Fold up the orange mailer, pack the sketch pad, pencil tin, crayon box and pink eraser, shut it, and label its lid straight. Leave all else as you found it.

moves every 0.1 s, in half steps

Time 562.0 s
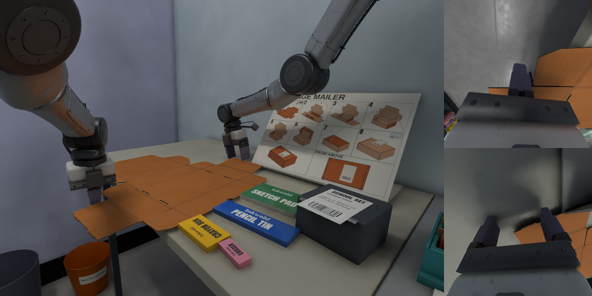C513 R517561467522598496557484419078e556486410 L422567379495600505579500561000e447479310

R487478466515508494500 L493502496
R473476443527510499500 L486500493
R476480430533512502500e529534408 L484500494
R487482431535512501500 L491502496
R512488439535510501500 L496502499
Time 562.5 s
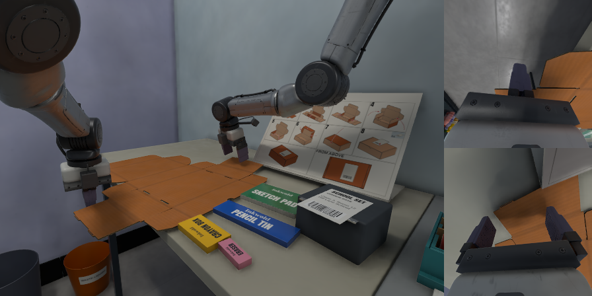C513 R513555453522596518550505413094e561493392 L419567378496600505579500561000e447478310

R531496443533510502500
R549504442521506503500
R554508445
R556516461502500500500
R550526479
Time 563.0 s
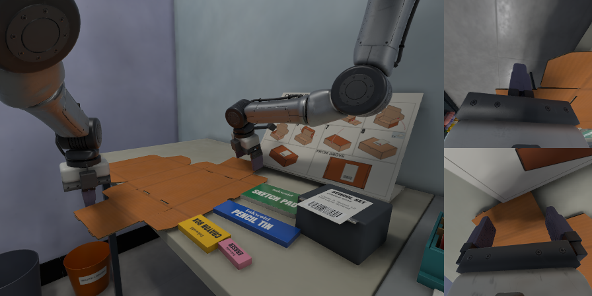C513 R526557440522593530547517413094e574497374 L419567377496600505579500561000e446478310

R540522496
R527512510
R516504515e514502513
R510504514500500500460
R505502511500500500460
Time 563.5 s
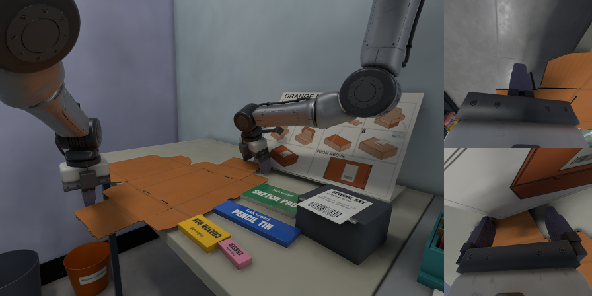C513 R531560443522593530547517413094e580498375 L419567377495600505579500561000e446478310

R500502508500500500460
R496502507
R494502508
R495502505500500500460
R499500502500500500460
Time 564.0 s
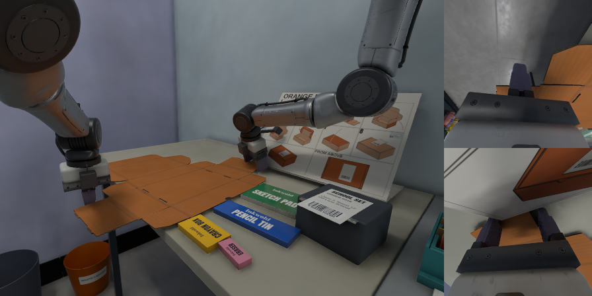C513 R531560444522593530547516413069e579498376 L419567377495600505579500561000e447478310

R500500500500500500460
R500500502500502502460
R500502502500504502460
R500500502500506502460
hold
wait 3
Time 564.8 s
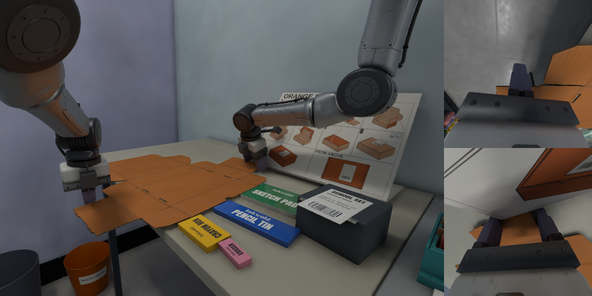C513 R531560444522593529550515414067e579498377 L419567377495600505579500561000e447478311

hold
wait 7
R499502502 L500500502
L499500502
R497500505 L497500503
R497500505 L497500503
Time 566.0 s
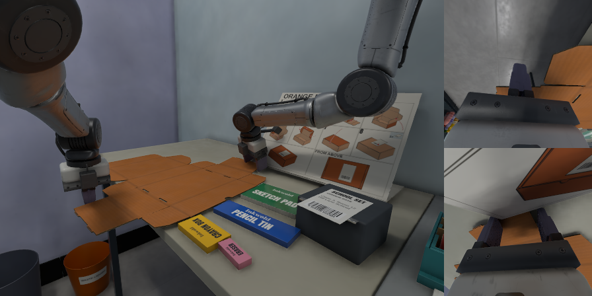C513 R530560444522593530550515415066e579498377 L418567378495600505579500561000e447478311

L497500503
R497502505 L497500505
hold
R497500505 L499500502
L499500502
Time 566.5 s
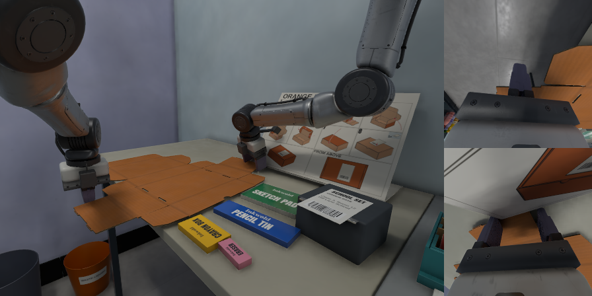C513 R530560445522593529550515415066e578498378 L418567379495600505579500561000e447478313

R497502505 L497500503
L497500505
R497500505 L497500503
L499500502
R497500503 L499500502
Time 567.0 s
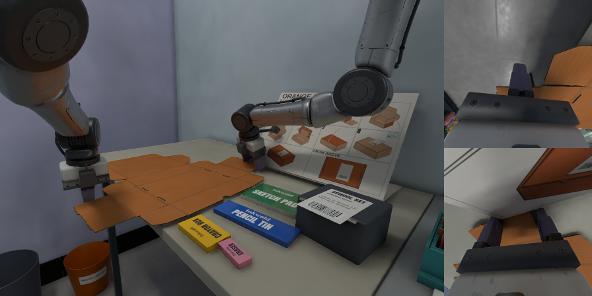C513 R529560445522593529550515415066e578498378 L417567380495600505579500561000e447477314

R497502503 L497500503
R497502505 L497500503
R497500505 L497500503
R497500505 L497500503
R497500505 L497500503
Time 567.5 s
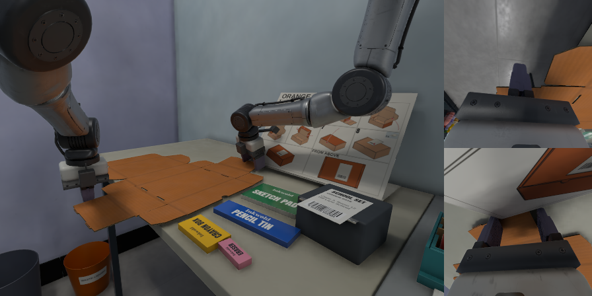C513 R529560446522593529550515415065e577498379 L416567380495600505579500561000e447477316

L497498503
hold
hold
R499502502
hold
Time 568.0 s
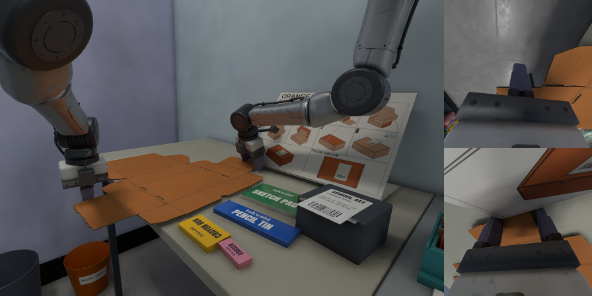C513 R529560446522593530550515415065e577498379 L416567381495600505579500561000e447477316

hold
hold
hold
hold
hold
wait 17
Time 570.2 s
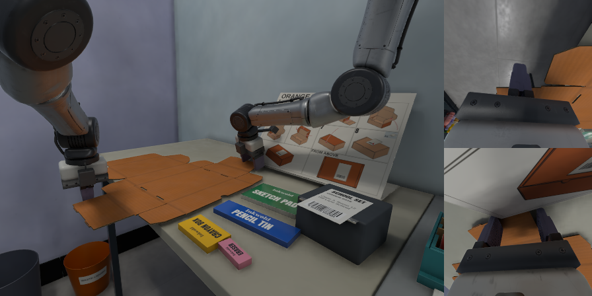C513 R528560446522593529551515415065e577498379 L416567381495600505579500561000e447477316

hold
hold
hold
hold
hold
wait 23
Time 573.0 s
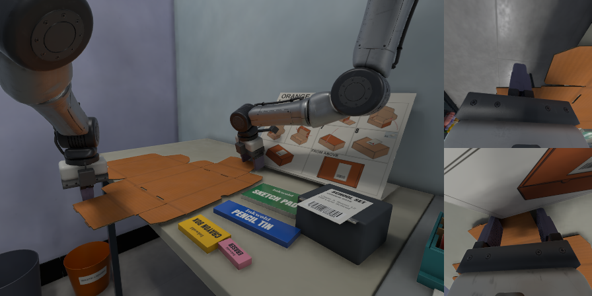C513 R528560446522593530551515415065e577498379 L416567381495600505579500561000e447477316

hold
hold
hold
hold
hold
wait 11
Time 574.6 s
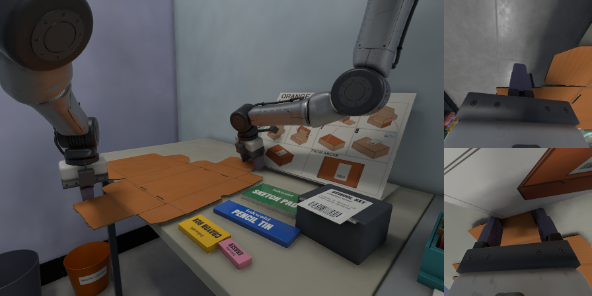C513 R528560446522593529551515415065e577498379 L416567381495600505579500561000e447477316

hold
hold
hold
hold
hold
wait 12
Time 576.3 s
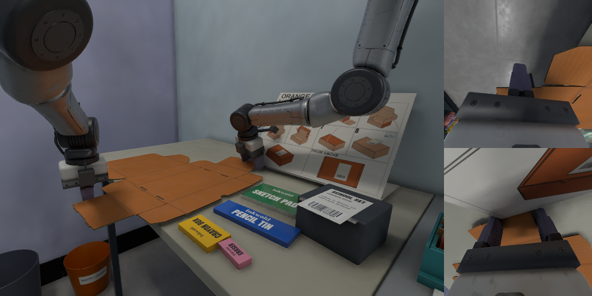C513 R528560446522593529551515415065e577498379 L416567381495600505579500561000e447477316

hold
hold
hold
hold
hold
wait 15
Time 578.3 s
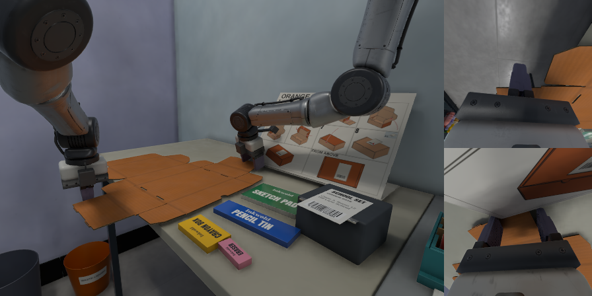C513 R528560446522593529551515415065e577498379 L416567381495600505579500561000e447477316

hold
hold
hold
hold
hold
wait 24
